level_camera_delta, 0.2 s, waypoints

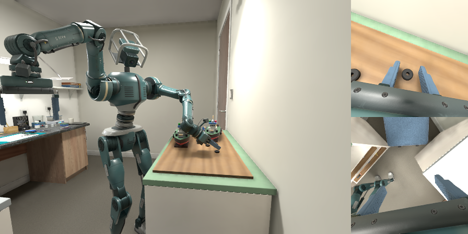R -437 65 480, 0 100 0, -62 0 -79, 110. L 232 280 869, 81 58 3, 4 0 -100, 43. Base. Camera 330, 0 13 99, 100 0 0

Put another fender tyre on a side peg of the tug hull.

R500500500 L501502500499501499500 B500500500
